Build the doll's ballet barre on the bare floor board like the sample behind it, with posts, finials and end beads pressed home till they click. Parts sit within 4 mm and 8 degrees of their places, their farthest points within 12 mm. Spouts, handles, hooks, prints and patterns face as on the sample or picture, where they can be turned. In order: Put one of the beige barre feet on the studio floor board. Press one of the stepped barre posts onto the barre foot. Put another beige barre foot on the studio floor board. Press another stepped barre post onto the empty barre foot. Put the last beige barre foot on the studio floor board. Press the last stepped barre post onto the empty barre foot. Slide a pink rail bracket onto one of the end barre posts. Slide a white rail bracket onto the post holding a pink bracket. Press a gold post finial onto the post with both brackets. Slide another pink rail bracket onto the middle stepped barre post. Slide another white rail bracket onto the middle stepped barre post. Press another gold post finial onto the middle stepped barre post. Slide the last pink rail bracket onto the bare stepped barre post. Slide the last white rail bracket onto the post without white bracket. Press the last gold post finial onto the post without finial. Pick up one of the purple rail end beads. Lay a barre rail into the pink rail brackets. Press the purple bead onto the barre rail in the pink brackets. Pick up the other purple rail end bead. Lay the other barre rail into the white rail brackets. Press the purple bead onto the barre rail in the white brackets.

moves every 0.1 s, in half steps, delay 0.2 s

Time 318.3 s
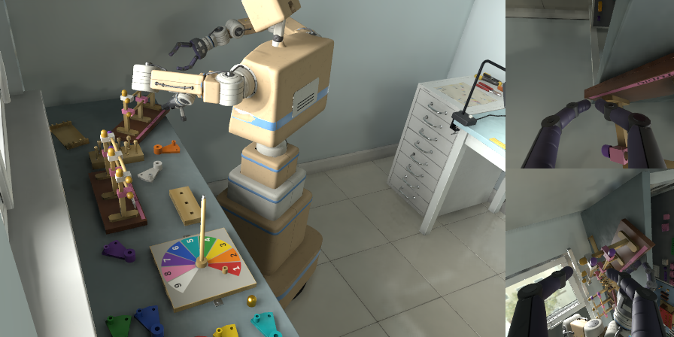C536 R435706732420538453548587487050t500466646i500533647e545669782 L434750705462564567413500451007t500516644i500493645e426675619

Lt500477486i500531475
Lt500483491i500525483
Lt500490495i500517490
Lt500496498i500509496
Lt500503501i500500501
Lt500507502i500493504
hold
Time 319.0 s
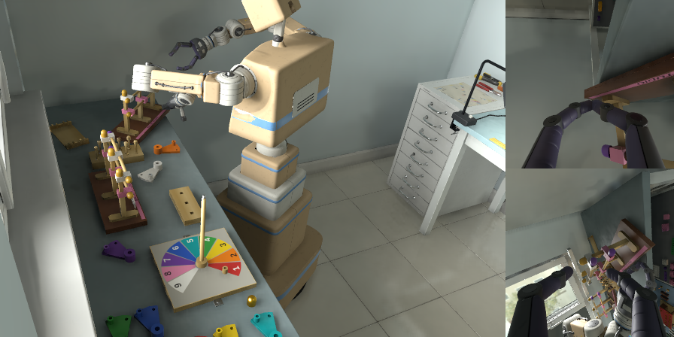C536 R435706732420538453548587487050t500466646i500533647e545669782 L434750705462564567413500451000t500511642i500499642e426675619

Lt500500499i500500499
Lt500483492i500522485
Lt500471483i500538469
Lt500473483i500535469
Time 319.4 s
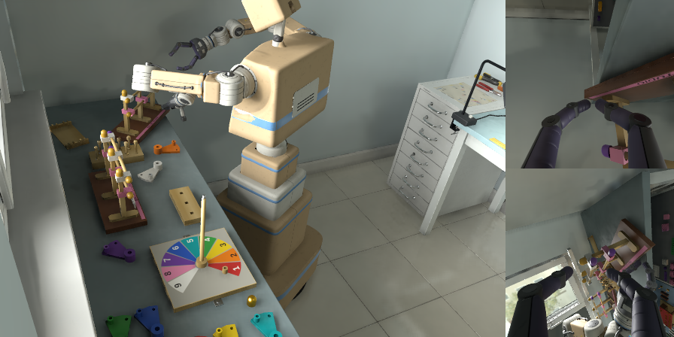C536 R435706732420538453548587487050t500466646i500533647e545669782 L434750705462564567413500451006t500516643i500494645e426675619

Lt500480488i500528478
Lt500486492i500521485
Lt500493496i500513492
Lt500499499i500505498
Lt500505502i500496503
Lt500507503i500492505
